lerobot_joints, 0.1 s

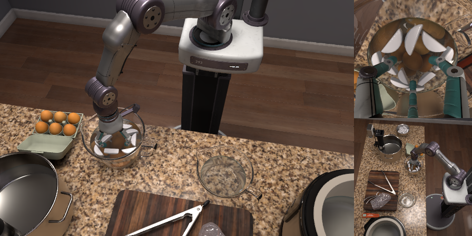R joints 37 60 87 33 -51, 398 -256 99, 0 0 -100, 97 23 0, 66, tips 0 -40 123, 34 20 123, -34 20 123. Torso joints 844. Camera 857 16 906, -58 -9 -81, -17 99 1
{"j1.pos": 37.2, "j2.pos": 60.3, "j3.pos": 86.7, "j4.pos": 32.9, "j5.pos": -50.8, "grip.pos": 55, "thumb_x.pos": 0.0, "thumb_y.pos": -39.8, "thumb_z.pos": 122.9, "index_x.pos": 34.1, "index_y.pos": 19.7, "index_z.pos": 123.3, "middle_x.pos": -34.4, "middle_y.pos": 19.8, "middle_z.pos": 123.0, "t1.pos": 844.2}

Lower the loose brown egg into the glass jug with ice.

{"j1.pos": 37.2, "j2.pos": 55.3, "j3.pos": 87.7, "j4.pos": 37.0, "j5.pos": -50.8, "grip.pos": 56, "thumb_x.pos": 0.0, "thumb_y.pos": -39.8, "thumb_z.pos": 122.7, "index_x.pos": 34.0, "index_y.pos": 19.5, "index_z.pos": 123.3, "middle_x.pos": -34.7, "middle_y.pos": 20.0, "middle_z.pos": 123.0, "t1.pos": 844.2}
